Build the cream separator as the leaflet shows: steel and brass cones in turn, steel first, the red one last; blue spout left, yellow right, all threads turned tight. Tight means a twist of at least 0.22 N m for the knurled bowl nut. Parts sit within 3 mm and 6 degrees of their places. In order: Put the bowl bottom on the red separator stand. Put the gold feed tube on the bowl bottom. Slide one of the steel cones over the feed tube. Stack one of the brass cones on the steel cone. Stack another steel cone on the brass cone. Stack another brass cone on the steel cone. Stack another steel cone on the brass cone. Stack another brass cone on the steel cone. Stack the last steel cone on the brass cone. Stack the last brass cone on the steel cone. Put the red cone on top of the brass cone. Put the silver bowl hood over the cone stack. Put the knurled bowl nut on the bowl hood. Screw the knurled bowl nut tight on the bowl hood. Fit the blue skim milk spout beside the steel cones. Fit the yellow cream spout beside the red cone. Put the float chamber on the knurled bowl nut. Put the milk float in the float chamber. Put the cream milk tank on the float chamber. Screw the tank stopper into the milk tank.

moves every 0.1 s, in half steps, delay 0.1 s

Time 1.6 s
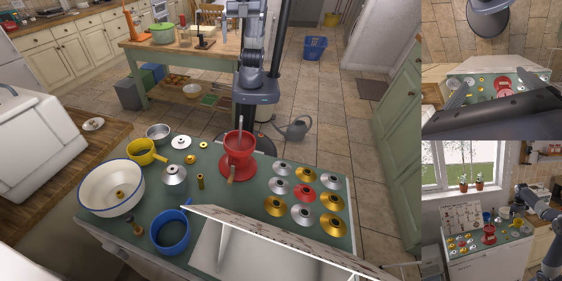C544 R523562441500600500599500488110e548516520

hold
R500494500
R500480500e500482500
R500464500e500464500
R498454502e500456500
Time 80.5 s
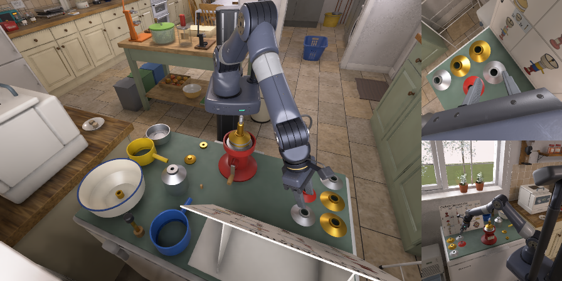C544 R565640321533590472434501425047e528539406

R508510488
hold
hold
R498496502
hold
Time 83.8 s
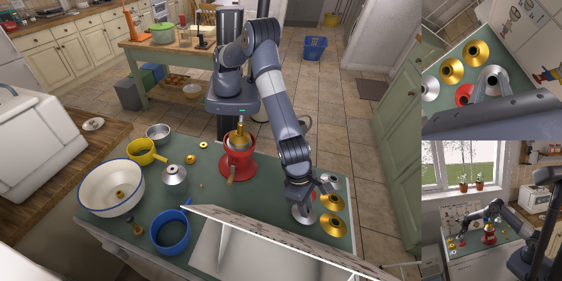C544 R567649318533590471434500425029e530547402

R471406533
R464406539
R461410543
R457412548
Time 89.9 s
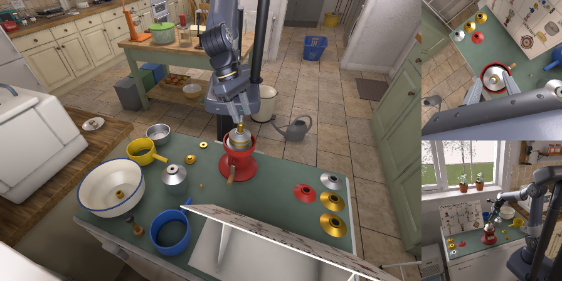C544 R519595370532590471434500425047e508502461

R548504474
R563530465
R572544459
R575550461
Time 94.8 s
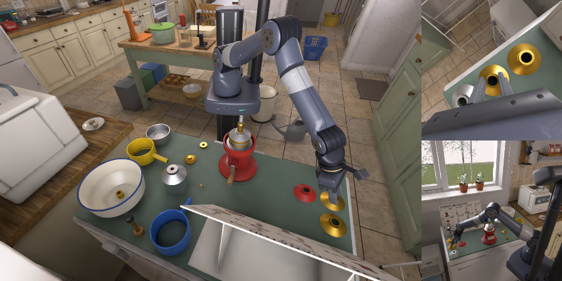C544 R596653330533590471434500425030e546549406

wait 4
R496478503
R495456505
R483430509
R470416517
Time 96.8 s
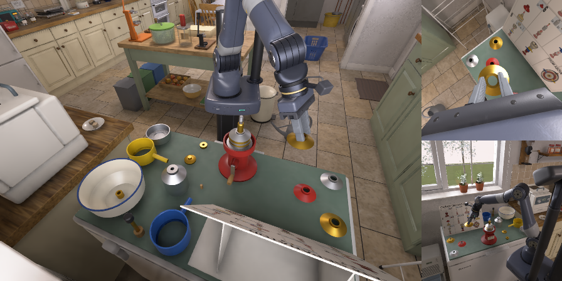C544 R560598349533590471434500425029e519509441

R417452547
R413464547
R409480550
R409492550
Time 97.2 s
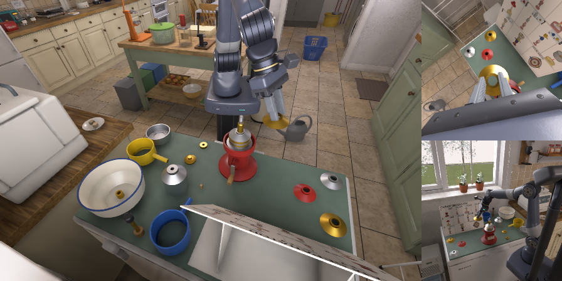C544 R540586360533590471434500425029e512503455

R414500545
R429504538
R455512524
R476520512
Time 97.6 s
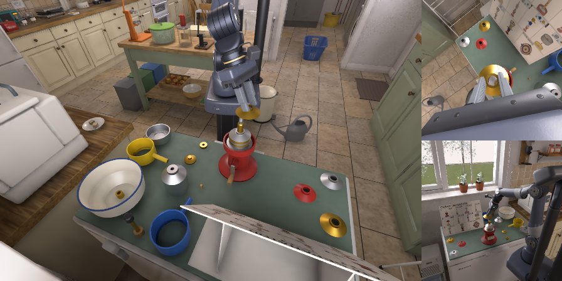C544 R523585368533590471434500425029e509501464

R491516506
hold
hold
hold
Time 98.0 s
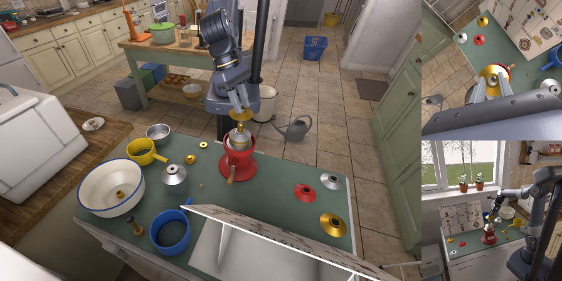C544 R518589371533590471434500425029e508501464

hold
R500500498
hold
hold
hold
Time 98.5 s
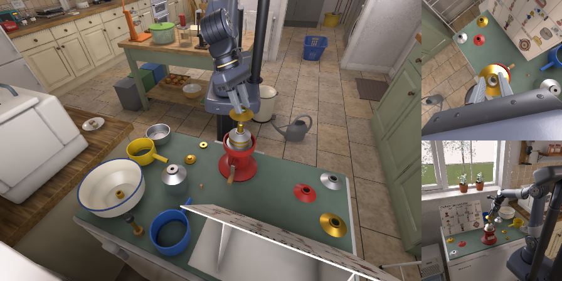C544 R519589370533590471434500425029e508501463

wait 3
R500510502
R500524502
R500540502
R498548502
R498542502
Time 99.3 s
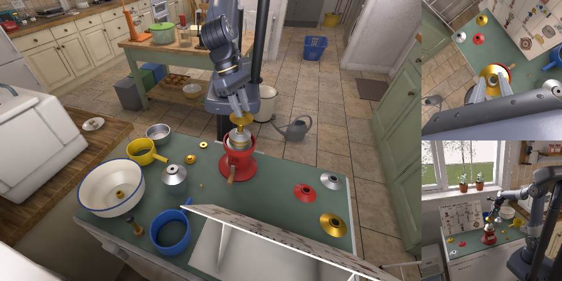C544 R519592370533590471434500425029e508502461

R498528502
R500522502
R500522502
R498528502
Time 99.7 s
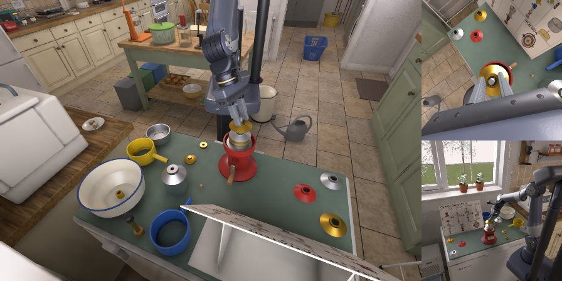C544 R519601370533590471434500425029e508503457

R498532500
R500528500
R500520502
hold
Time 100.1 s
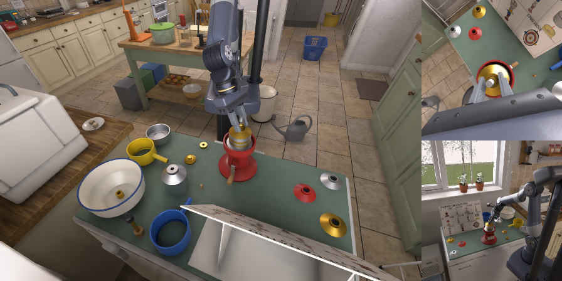C544 R519608370533590471434500425029e507504453

hold
hold
R498500500500500500518
hold
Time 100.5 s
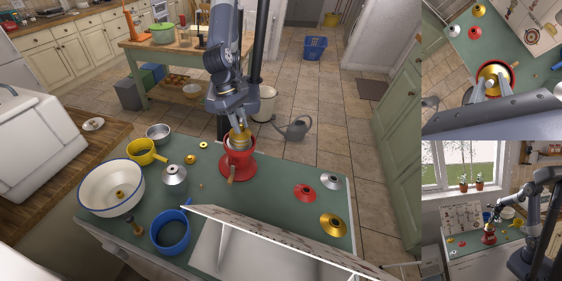C544 R519609370533590471434500425029e507504453

hold
hold
hold
hold
R500480502
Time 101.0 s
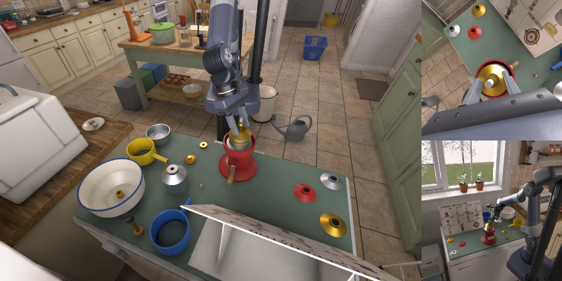C544 R519609370533590471434500425047e507504453

R500458502
R498438500
R500428500
R506438499
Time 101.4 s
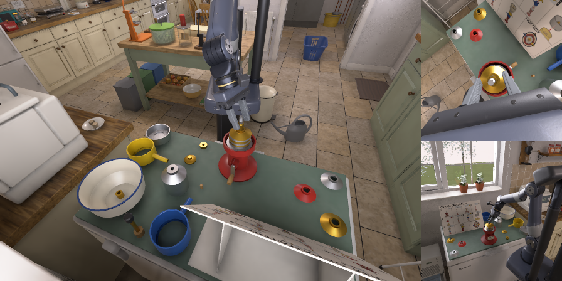C544 R519601370533590471434500425047e508503457

R516460497
R537486490
R558512484
R572534482
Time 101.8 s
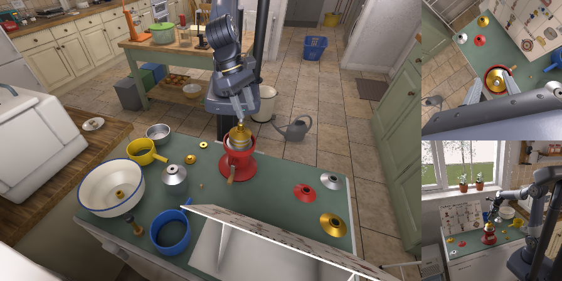C544 R523592369532590471434500425047e509502461

R578546481
R582552480
R580552480
R582552482
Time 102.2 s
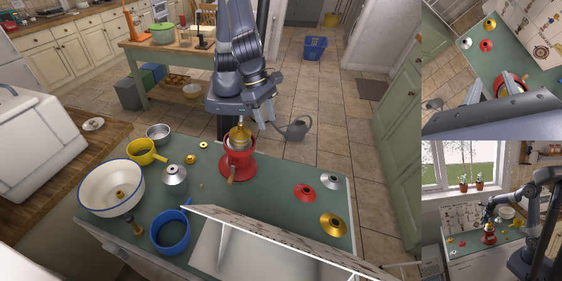C544 R538600366532590471434500425047e513504453

R580550480
R582552480
R580552480
R580552480
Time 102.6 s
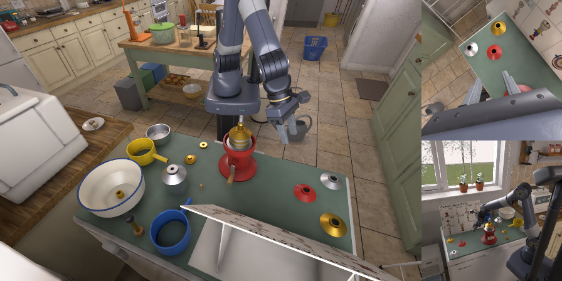C544 R556612361532590471434500425047e521509441

R580550480
R580550480
R582552480
R580552480
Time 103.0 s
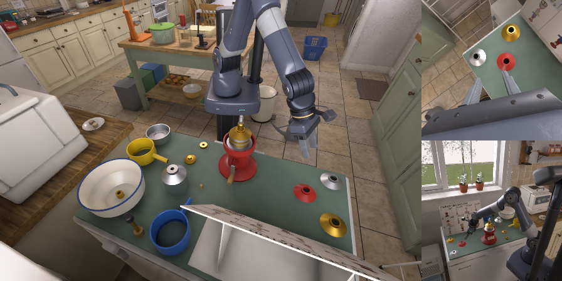C544 R577625356532590472434500425047e532517431

R580552480
R576548483
R568542484
R551532487
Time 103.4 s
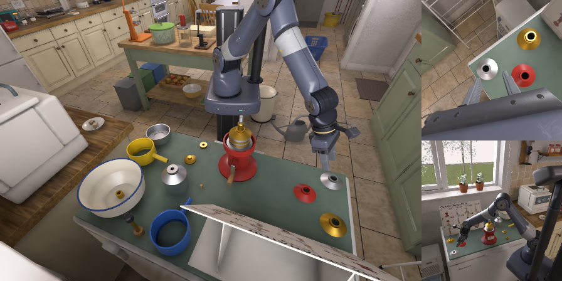C544 R595637352532590472434500425047e544528423

R533520492
R516508497
hold
hold
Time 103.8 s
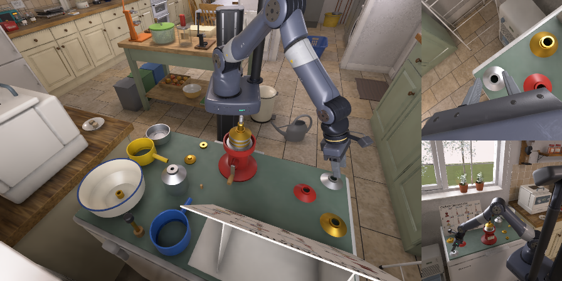C544 R604642350532590472434500425047e549534419

R498498500
hold
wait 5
R499496504
hold
